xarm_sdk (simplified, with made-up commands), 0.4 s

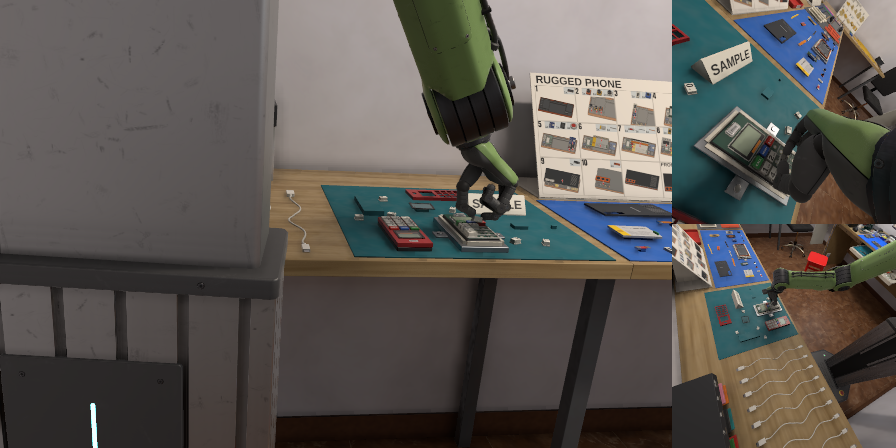R 457 -436 39, -13 18 -97, 13 -97 -20, 4, tips 17 33 107, 18 59 108, 7 45 64, -10 42 57. Base. Camera -575 -152 355, 95 -4 -31, -2 -100 7
arm.set_servo_cartesian([456.6, -436.0, 39.1, -168.6, 6.2, 8.9])
arm.set_gripper_position(34)
arm.move_thumb(17.4, 32.9, 106.8)
arm.move_index(18.2, 58.6, 108.4)
arm.move_middle(6.6, 44.7, 64.2)
arm.move_ring(-10.3, 42.2, 57.4)
base.move(0.0, 0.0, 0.0)

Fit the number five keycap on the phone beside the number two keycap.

arm.set_servo_cartesian([456.7, -437.9, 27.8, -168.4, 5.9, 8.4])
arm.set_gripper_position(0)
arm.move_thumb(17.5, 37.6, 104.1)
arm.move_index(18.6, 54.0, 106.0)
arm.move_middle(6.6, 44.8, 64.1)
arm.move_ring(-10.3, 41.8, 57.6)
